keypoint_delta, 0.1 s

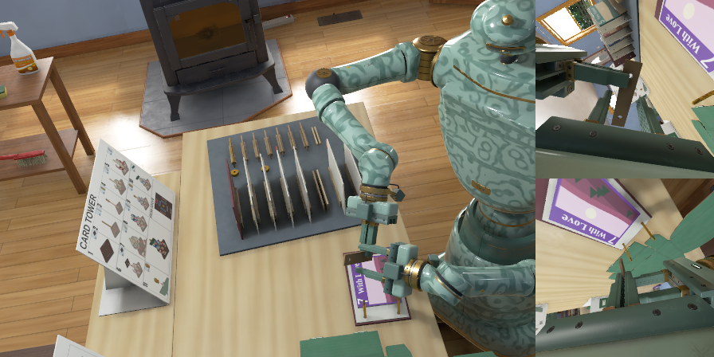R 55 1103 909, -24 76 -60, 80 -19 -56, 3. L 42 1091 876, -80 19 56, -25 75 -61, 44. Base. Camera 1257, -11 67 73, 99 16 0

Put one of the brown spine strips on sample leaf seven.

R500500500503499498496501503 L500500500511470524491530476 B500500500
